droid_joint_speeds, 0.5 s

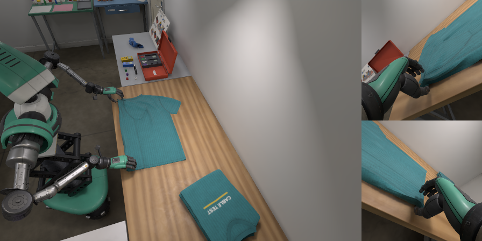R joints -48 83 30 134 6 -41 80, 470 -308 33, 36 0 -93, 93 0 36, 44, tips 15 17 125, 21 77 125, 4 77 125, -12 77 122, -28 79 109. L joints 64 90 -84 136 1 -46 89, 473 289 37, 38 2 -92, -92 1 -38, 44, tips 15 -17 125, 21 -76 126, 4 -77 125, -12 -77 122, -28 -79 110. Torso joints 203. Base. Camera 541 -955 1100, 23 63 -74, 95 -30 4

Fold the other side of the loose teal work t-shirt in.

[-0.01, -0.11, 0.15, 0.06, 0.23, -0.03, -0.26, 0.51, 0.000, 0.000, 0.000, 0.000, 0.000, 0.000, 0.000, 0.000, 0.000, 0.000, 0.000, 0.000, 0.000, 0.002, 0.000, 0.05, 0.07, 0.08, 0.07, 0.22, -0.01, -0.15, 0.51, 0.000, 0.002, 0.000, 0.000, 0.000, 0.000, 0.000, -0.002, 0.000, 0.000, 0.000, 0.000, 0.001, -0.002, 0.000, 0.000, 0.000, 0.000, 0.000]
